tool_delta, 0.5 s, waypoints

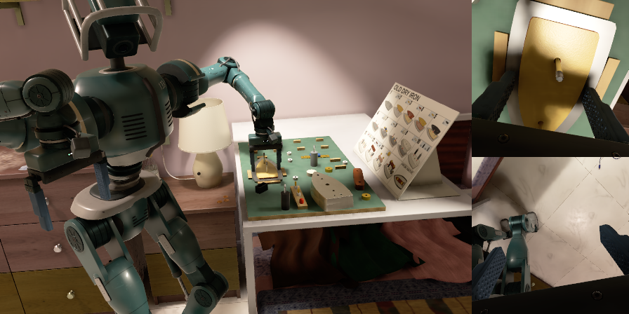R -302 328 616, 0 100 0, -56 0 -83, 110. L 70 566 1281, 0 100 0, -100 0 -4, 79. Base. Camera 603, -2 38 93, 100 6 0

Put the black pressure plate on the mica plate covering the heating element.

L456490450500500477500
